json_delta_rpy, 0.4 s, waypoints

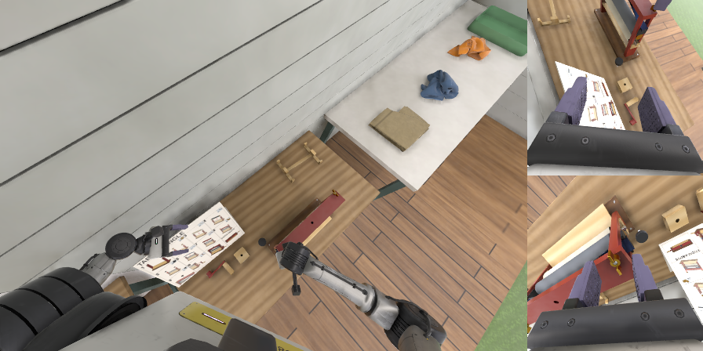R 220 -78 314, 0 0 -100, -60 80 0, 44. L 145 292 410, 41 -71 -57, -86 -50 0, 70. Base. Camera 212 19 1102, 34 13 -93, 35 -94 0

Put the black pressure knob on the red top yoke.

{"right": {"position": {"x": -0.2, "y": 0.6, "z": 43.7}, "rotation": {"roll": 0.0, "pitch": 0.1, "yaw": 0.1}}, "left": {"position": {"x": 0.1, "y": 0.0, "z": 0.2}, "rotation": {"roll": -0.4, "pitch": 0.1, "yaw": 0.3}}, "base": {"forward": 0.6, "left": -0.3, "turn_left": 0.0}}
